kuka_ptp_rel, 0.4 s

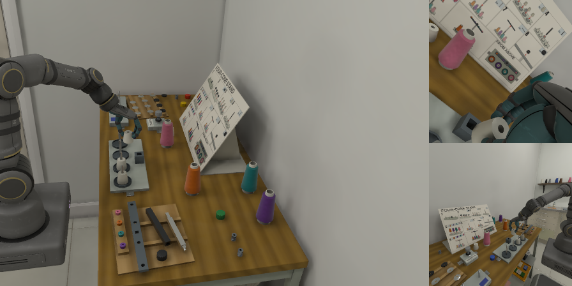R joints -13 -2 38 117 -41 52 82, 367 251 125, 1 -1 -100, 99 -15 1, 22, tips 13 23 104, 18 57 105, 4 58 105. Torso joints 382. Base. Camera 314 -892 780, 26 82 -51, 97 -24 10

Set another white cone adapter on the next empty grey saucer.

PTP_REL {A1 -2.31, A2 2.72, A3 2.11, A4 -0.17, A5 -2.96, A6 -0.33, A7 3.05}
GRIP(7.1)
